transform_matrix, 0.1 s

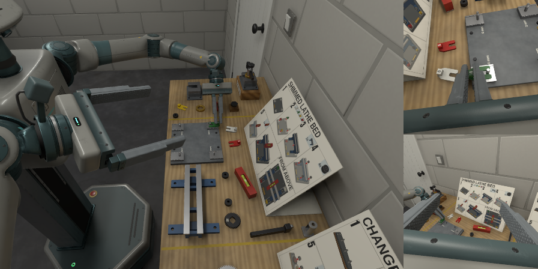R 486 -256 458, 79 54 -29, 49 -84 -23, 128. L 667 165 46, 0 -69 -72, -100 0 0, 11. Base. Camera 545 -615 769, 4 69 -72, 100 -6 0
right matrix: 0.369 0.487 0.792 0.486 -0.039 -0.843 0.537 -0.256 0.929 -0.229 -0.291 0.458; gripper: 0.128
left matrix: 0.000 -1.000 -0.001 0.667 -0.721 0.001 -0.693 0.165 0.693 0.000 -0.721 0.046; gripper: 0.011
base: 0.000 0.000 0.000

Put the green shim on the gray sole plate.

right matrix: 0.370 0.487 0.791 0.486 -0.038 -0.843 0.536 -0.256 0.928 -0.229 -0.293 0.458
left matrix: 0.001 -1.000 -0.005 0.660 -0.724 0.003 -0.690 0.166 0.690 0.004 -0.724 0.044; gripper: 0.000
